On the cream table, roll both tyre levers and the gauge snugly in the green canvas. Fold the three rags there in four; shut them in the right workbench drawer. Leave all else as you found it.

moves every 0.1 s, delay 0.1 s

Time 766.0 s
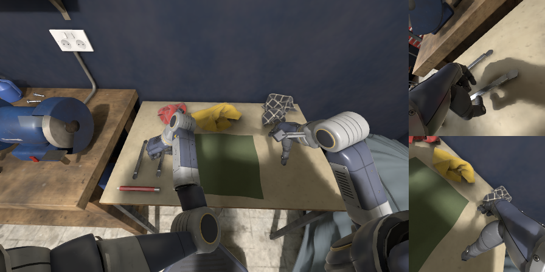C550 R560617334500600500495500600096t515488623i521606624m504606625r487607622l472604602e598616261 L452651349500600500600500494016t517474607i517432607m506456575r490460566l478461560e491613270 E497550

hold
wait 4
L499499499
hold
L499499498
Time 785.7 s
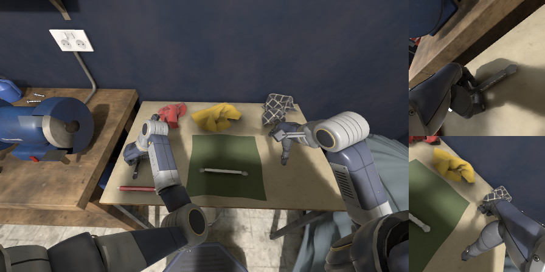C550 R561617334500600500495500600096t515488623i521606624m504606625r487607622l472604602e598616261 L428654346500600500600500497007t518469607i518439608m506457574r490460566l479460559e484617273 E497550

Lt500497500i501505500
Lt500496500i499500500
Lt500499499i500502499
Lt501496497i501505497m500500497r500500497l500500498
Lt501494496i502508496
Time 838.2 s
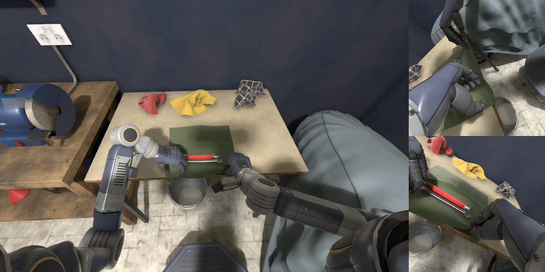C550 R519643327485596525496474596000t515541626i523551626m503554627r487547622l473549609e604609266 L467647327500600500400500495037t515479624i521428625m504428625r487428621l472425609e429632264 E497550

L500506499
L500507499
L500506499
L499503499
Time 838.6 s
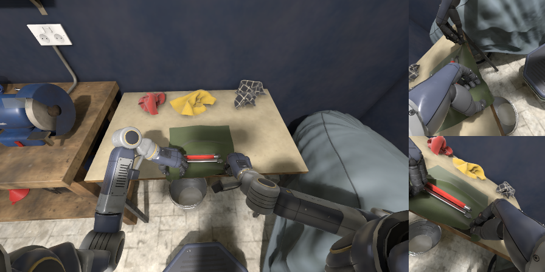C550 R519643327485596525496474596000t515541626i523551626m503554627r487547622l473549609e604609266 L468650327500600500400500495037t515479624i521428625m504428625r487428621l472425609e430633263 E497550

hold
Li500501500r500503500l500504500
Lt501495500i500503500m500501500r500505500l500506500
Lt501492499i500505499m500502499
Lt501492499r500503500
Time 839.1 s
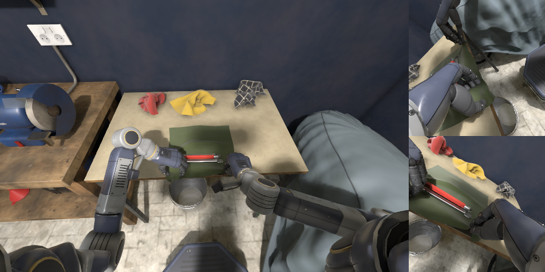C550 R519643327485596525496474596000t515541626i523551626m503554627r487547622l473549609e603609267 L467650327501600500400501495034t515478624i521429625m504428625r487431621l472429609e429633263 E497550

Lt500496500m500502500r500502500l501502500
L500502499i500501500r500502500
Lt500502501r500502500l500502500
Lr500502500l500502500
Lt500499500i500502500m500502500r500502500
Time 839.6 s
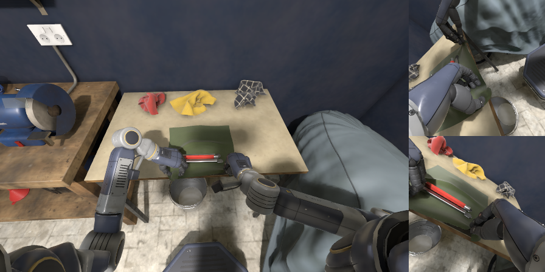C550 R519643327485596525496474596000t515541626i523551626m503554627r487547622l473549609e603609267 L467650327500600500400500494027t515473624i521432625m504430625r488435621l472433609e430633263 E497550

L500502499499501497500t500494499i500504500m500503500
L501502499499501496500t501493499i500505500l500501500
L501502499500500497500t501493499m500503500r500501500l500502500
Lt501495499i500504500m500503500r500502500l500503500
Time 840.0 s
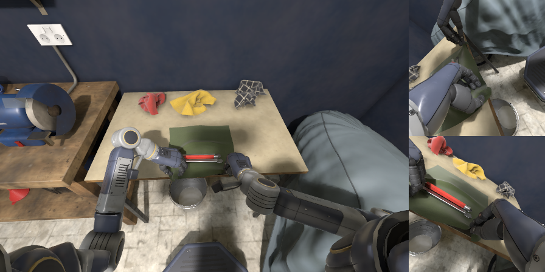C550 R519643327485596525496474596000t515541626i523551626m503554627r487547622l473549609e604609267 L468650327504600500400504495017t516467623i521436625m504434625r488436621l472434609e430633263 E497550

L501501499t500496499m500503499r500503500l500503500
L502501500i500503499m500503499r500503500l500503500
Lt500497500i500503500r500503500
L500501499i500502500m500502500
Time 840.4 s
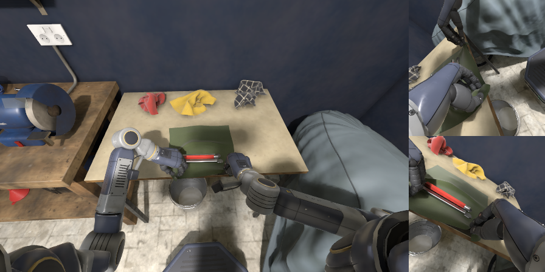C550 R519643327485596525496474596000t515541626i523551626m503554627r487547622l473549609e603609266 L468650327504600500400504495010t516463622i521440624m504437624r488440621l472438609e430633263 E497550

L501502499l500501500
Lt500497499i500502499m500503500r500502500l500502500
L501502499i500502500
Li500502500m500503500r500502500l500502500
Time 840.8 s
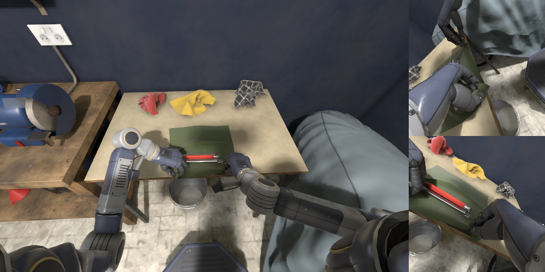C550 R519643327485596525496474596000t515541626i523551626m503554627r487547622l473549609e603609267 L469650327504600500400504495007t516462622i521442624m504438624r488442621l472440609e430633263 E497550

Lt500498500
L501502499t500497500
Li500501500m500503500r500501500l500501500
L501502499t500496499i500501500
Lt500495499i500502500r500502500l500502500
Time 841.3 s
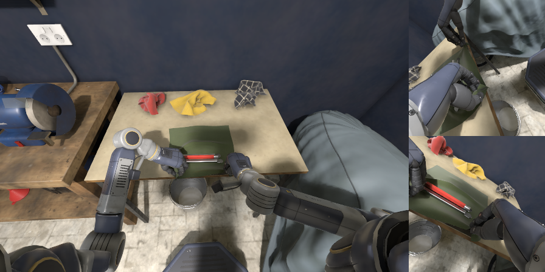C550 R519643327485596525496474596000t515541626i523551626m503554627r487547622l473549609e604609267 L470650327504600500400504495006t516462623i521444624m504439625r488443621l472442609e430633263 E497550

L501502499m500503500
Lm500503499
L501502499t500494498i500502499m500504499r500502500l501501500
hold
L500501499
hold
L500502499
hold
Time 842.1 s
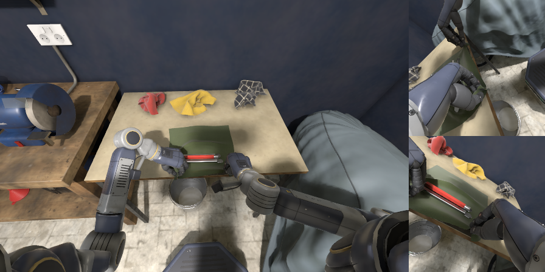C550 R519643327485596525496474596000t515541626i523551626m503554627r487547622l473549609e604609267 L470650327504600500400504495005t516462623i521445624m504440625r488446622l473444609e430633263 E497550

hold
R500498502497499499500 L499498500t500492498i500503499m500504499
R500495504495499499500 L499495501500500501500t501485495i500506498m500506498
R499494504494500499500 L499493502t501485494i500507497
R499494504494500500500 L499491501t500485494m500507497l500501500
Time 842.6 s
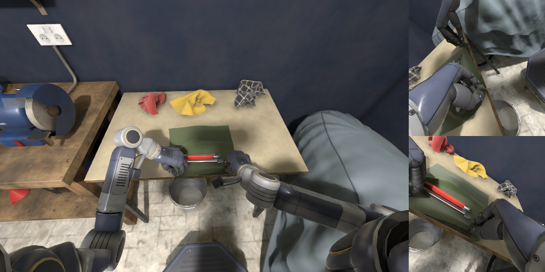C550 R519641329485597519495480598000t515542625i523551626m503554627r487547622l473549609e603608270 L470648328503600500400503495003t517460622i521444624m504440626r487446622l473444609e429633264 E497550

R499493506494500500500 L498491504498500501500t500486494i499508497m501507497r500501500
R499492509493500499500 L498491507495500501500
R499492510492500499500 L498491509494500501500
R499492510492500500500 L499491509494500501500
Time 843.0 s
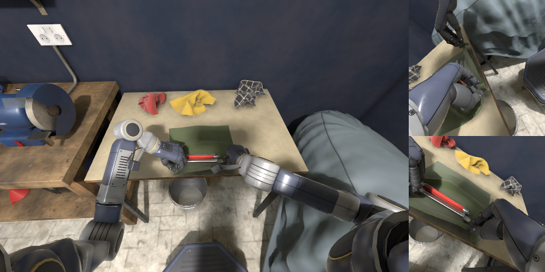C550 R519638332486599507495492600000t515542625i523552626m503554628r487547622l473549609e601607276 L469644331502600493400501495000t517458622i521444624m504443624r487447622l473445609e428630271 E497550

R500492510493500500500 L499490509494500501500t500487495m500504499
R500492510493500499500i497486494 L499491509494500501500i500510497l500501500
R499494513491500499500 L498494510493500501500
R499496516489500499500t504522491 L498497512493500500500t500486494m500505498r500501500
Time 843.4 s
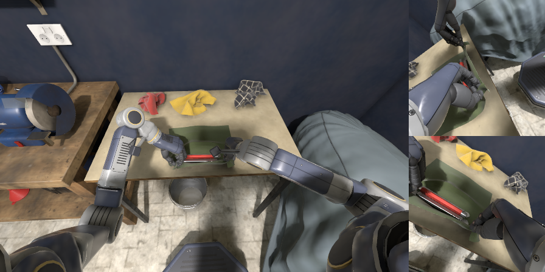C550 R518636338487599494495506600000t513547624i522547625m503554627r487547622l473549609e598603284 L469641336500598482400499495000t517458622i521443625m504444625r487447622l473445609e426625280 E497550

R499498518489500499500 L498498513493500499500i499511496l500501500
R498498517489500500500e491487521 L498499513493500499500r500502500
R499498517489500500500t505521491m502489495e491486520 L498499512493500500500r500501500
R499498516490500499500 L498498511493500500500
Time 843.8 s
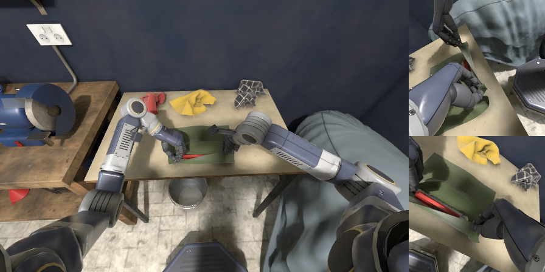C550 R518635344487597478495521598000t512548624i522547625m503554627r487547622l473549609e594598293 L468641340501596473400500495000t517458622i521443625m504444625r487448622l473446609e426619287 E497550

R499498509494500499500 L499498506
L499499502
hold
hold
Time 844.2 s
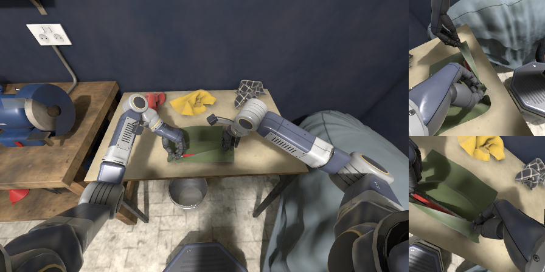C550 R518635346488596473495526596000t513548624i522548625m504554627r487547622l473549609e593596296 L468640342501595469400500495000t517458622i521443625m504444625r487448622l473446609e427617290 E497550

hold
hold
hold
hold
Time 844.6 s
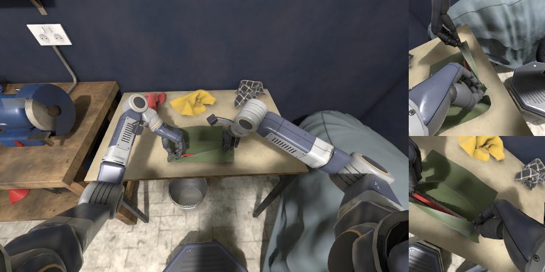C550 R518635346488596473495526596000t513548624i522548625m504554627r487547622l473549609e593596296 L468640342501595469400500495000t517458622i521443625m504444625r487448622l473446609e427617290 E497550

hold
hold
hold
hold
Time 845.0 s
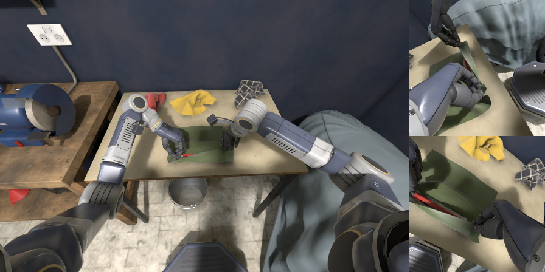C550 R518635346488596473495526596000t513548624i522548625m504554627r487547622l473549609e593596296 L468640342501595469400500495000t517458622i521443625m504444625r487448622l473446609e427617290 E497550

hold
hold
hold
hold
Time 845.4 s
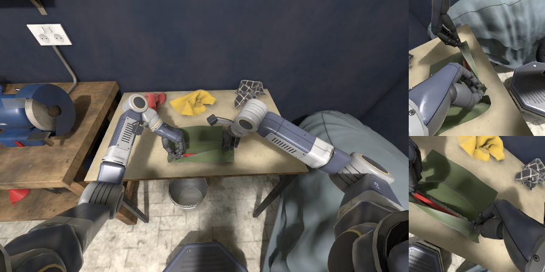C550 R518635346488596473495526596000t513548624i522548625m504554627r487547622l473549609e593597296 L468640342501595469400500495000t517458622i521443625m504444625r487448622l473446609e427617290 E497550

hold
hold
hold
R500501504496500500500 L499500503497500500500
R500503509492500500500 L499500506494500500500
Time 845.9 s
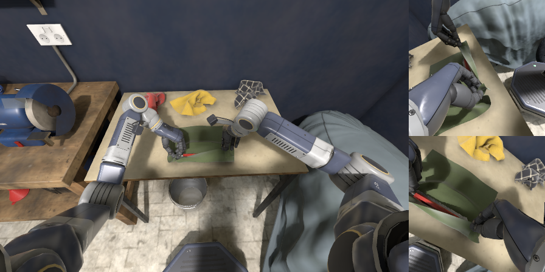C550 R518635347488595471495529596000t513548624i522548625m504554627r487547622l473549609e592596297 L468640343501595468400500495000t517458622i521443625m504444625r487448622l473446609e427617291 E497550

R499504512490501500500 L499501508494500500500
R499505512490501499500 L499501509494499499500
R500504511491500499500 L498501509494499499500i500512496
R500504510491500500500 L498501508495500500500
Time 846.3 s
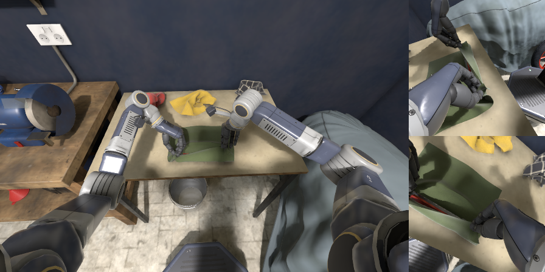C550 R518637352488590457495543590000t513548624i522548625m504554627r487547622l473549609e587594302 L467641346502591458400500495000t517458622i521443625m504444625r487448622l473446609e428611296 E497550

R500506509492500500500 L499502507495500500500m500505498
R500509508492500499500 L499504507496500500500t500485494l500501500
R500509507493500499500 L498505507496500500500
R499509507493500499500 L498504507496500500500r500501500
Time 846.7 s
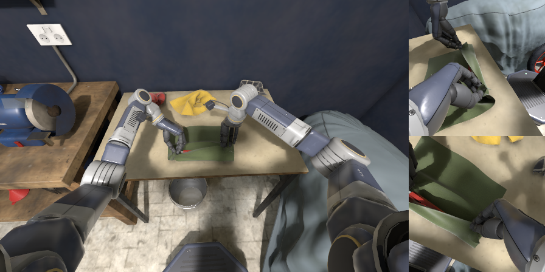C550 R518641355489584446496554584000t513548624i522548625m504554627r487547622l473549609e581593306 L467643350502587451400500495000t517458622i522443625m504444625r487448622l473447609e430606301 E497550

R499509507493501500500 L498504507496500500500m501506498
R500508506493501500500 L498504506496500500500
R500508503 L499504504
R500507501 L499503502i498513495m500506497l500501500
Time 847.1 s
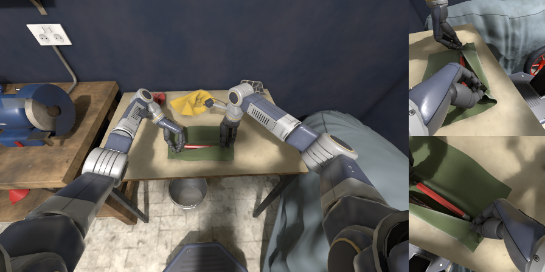C550 R517644358488578438496562579000t513548624i522548625m504554627r487547622l473549609e576592309 L467645353503584446400500495000t517458622i522443626m505444626r487449622l473447609e433599306 E497550

R500507500 L498502501
R501507500e498499502 L499502501
R501505500
L499500500
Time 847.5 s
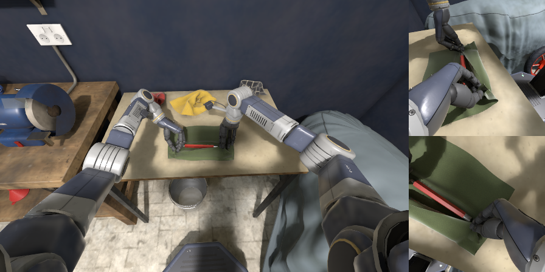C550 R518647358488578439496561579000t513548624i522548625m504554627r487547622l473549609e576593309 L466646354503585447400500495000t516458622i521443626m504444625r487449622l472448609e433597307 E497550

hold
hold
hold
R500499499 L500500497
R500499497 L500500496 B502500500
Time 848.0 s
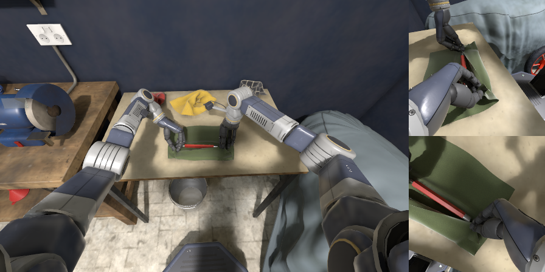C550 R518647358488578439496561579000t513548624i522548625m504554627r487547622l473549609e576593309 L466646354503585447400500495000t516458622i521443626m504444625r487449622l472448609e433596308 E497550

R500499495 L499500494 B504500500
R501500494 L499500492 B506500500
R501500492 L500500490 B508500500
R501499489 L500499489 B510500500
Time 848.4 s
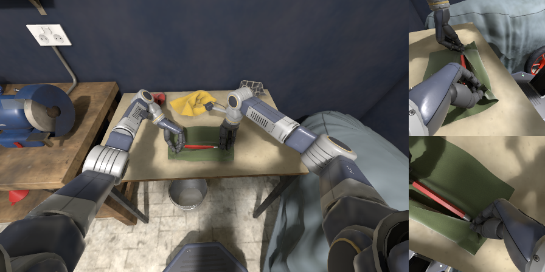C550 R518647356488578439496561579000t513548624i522548625m504554627r487547622l473549609e578594308 L466646352503585447400500495000t516458622i521443626m504444625r487449622l472448609e432601305 E497550

R501499488 L500499487 B511500500
R501500487 L500500486 B512500500
R501500486 L500500485 B513500500
R501500485 L500499484 B514500500
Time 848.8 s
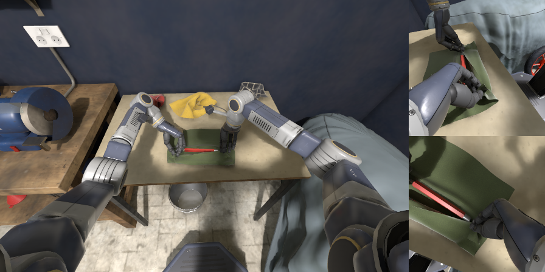C550 R518647350488578439496561579000t513548624i522548625m504554627r487547622l473549609e581596305 L467646346503585447400500495000t516458622i521443626m504444625r487449622l472448609e430608300 E497550

R501499484 L500500483 B515500500
R502499484 L500500482 B516500500
R501500484 L500499482 B516500500
R501500483e507501495 L500499483 B516500500
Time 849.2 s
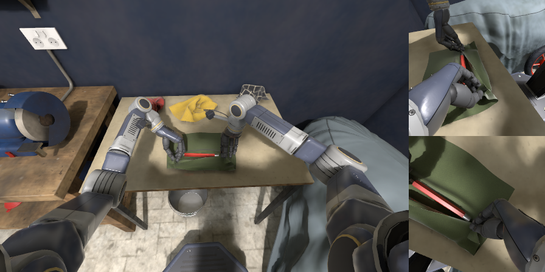C550 R518647344488578439496561579000t513548624i522548625m504554627r487547622l473549609e584598301 L467646339503585447400500495000t516458622i521443626m504445625r487449622l472448609e429614294 E497550

R501499483 L500500483 B516500500
R502499485 L501500483 B515500500
R501500486 L500500484 B514500500
R501500486 L500499485 B513500500
